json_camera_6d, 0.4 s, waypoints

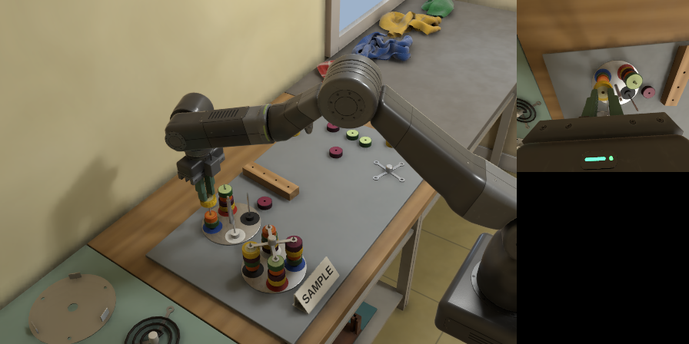R -124 49 1304, 7 77 63, 60 -54 59, 18. Base. Camera 983, -6 -77 -63
{"arm": {"position": [-0.124, 0.049, 1.304], "rotation": [-0.796, -0.341, 0.500, 0.602, -0.539, 0.590], "gripper": 0.018}, "base": [0.000, 0.000, 0.000]}

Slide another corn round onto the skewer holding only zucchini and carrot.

{"arm": {"position": [-0.123, 0.057, 1.309], "rotation": [-0.796, -0.341, 0.501, 0.602, -0.539, 0.590], "gripper": 0.018}, "base": [0.000, 0.000, 0.000]}
